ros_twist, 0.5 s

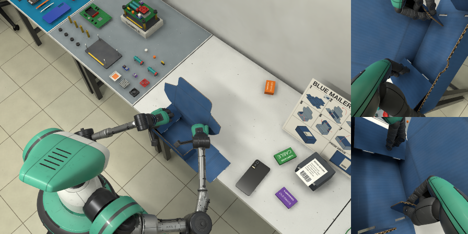R 578 -89 53, 5 1 -100, 65 76 4, 0, tips 15 41 123, 17 53 125, 6 45 63, -10 43 56, -22 42 50. L 511 87 75, 7 37 -93, -94 34 6, 96, tips 15 8 123, 21 -102 125, 4 -107 126, -12 -107 121, -28 -105 102. Base. Camera 21 -651 1699, 30 38 -87, 69 -72 -7

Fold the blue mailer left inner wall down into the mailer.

right_twist: {linear: {x: 0.000, y: 0.000, z: 0.000}, angular: {x: 0.00, y: 0.00, z: 0.00}}
right_gripper: {position: 0.000}
right_thumb: {thumb_x: 0.001, thumb_y: -0.002, thumb_z: 0.002}
right_index: {index_x: 0.000, index_y: -0.002, index_z: 0.000}
right_middle: {middle_x: 0.000, middle_y: 0.000, middle_z: 0.000}
right_ring: {ring_x: 0.000, ring_y: 0.000, ring_z: 0.000}
right_little: {little_x: 0.000, little_y: 0.000, little_z: 0.000}
left_twist: {linear: {x: -0.015, y: 0.044, z: 0.007}, angular: {x: -0.17, y: 0.42, z: -0.95}}
left_gripper: {position: 0.096}
left_thumb: {thumb_x: 0.000, thumb_y: 0.008, thumb_z: 0.001}
left_index: {index_x: 0.000, index_y: 0.003, index_z: 0.001}
left_middle: {middle_x: -0.002, middle_y: 0.007, middle_z: -0.001}
left_ring: {ring_x: 0.000, ring_y: 0.004, ring_z: 0.000}
left_little: {little_x: 0.000, little_y: 0.002, little_z: 0.002}
cmd_vel: {linear: {x: 0.000, y: 0.000}, angular: {z: 0.000}}
